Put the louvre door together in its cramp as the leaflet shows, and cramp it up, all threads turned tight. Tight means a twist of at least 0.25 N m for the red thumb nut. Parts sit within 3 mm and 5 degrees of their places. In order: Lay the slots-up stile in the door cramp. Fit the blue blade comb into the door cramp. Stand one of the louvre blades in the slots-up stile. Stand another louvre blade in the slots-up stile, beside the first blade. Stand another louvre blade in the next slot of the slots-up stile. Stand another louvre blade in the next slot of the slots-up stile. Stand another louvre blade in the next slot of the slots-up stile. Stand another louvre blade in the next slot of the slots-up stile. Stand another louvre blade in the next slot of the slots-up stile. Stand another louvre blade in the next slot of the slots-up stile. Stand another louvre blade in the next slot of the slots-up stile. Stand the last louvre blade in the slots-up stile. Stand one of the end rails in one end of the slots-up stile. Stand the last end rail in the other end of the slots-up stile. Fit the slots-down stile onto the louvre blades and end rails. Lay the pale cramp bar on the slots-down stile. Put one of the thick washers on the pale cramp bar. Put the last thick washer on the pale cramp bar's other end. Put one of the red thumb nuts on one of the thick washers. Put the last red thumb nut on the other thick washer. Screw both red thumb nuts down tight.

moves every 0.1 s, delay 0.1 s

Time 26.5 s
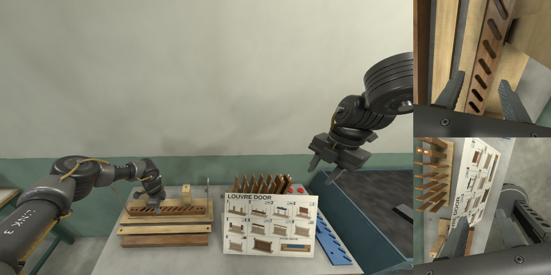C534 R590597321500600500536500407041e634518280 L436690353500600500500500600052e404583315

R539559510501538499500e520541500 L472441474
R540559510501538499500e518541499 L469442471
R542558510501538500500e517543496 L470445471
R544557509501538500500e517546493 L470444472
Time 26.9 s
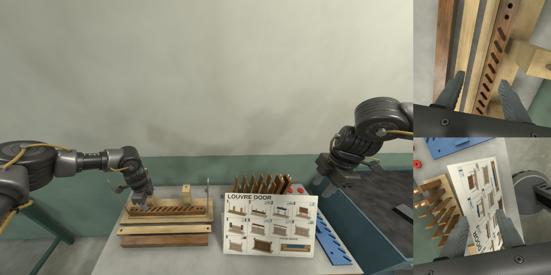C534 R607622326500600499481499402041e643538280 L425665343500600501500499600052e383562308

R546557507501537500500e515547492 L470444472
R547556505501536499500e513545491 L470444471
R548555503501536499500e510541491 L469444470
R547555503501536500500e507537492 L469446471e472462462
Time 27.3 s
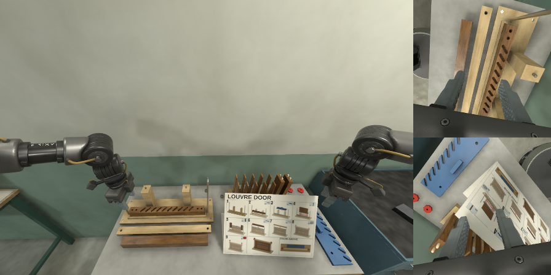C534 R622642328500600499442499419041e647551277 L415646334500600501500499600052e371551298

R546556503501536500500e503534496 L471449472e478460462
R543559505501537499500 L477459477
R537562507501537499500 L484471484
R527563511501536499500 L491485492
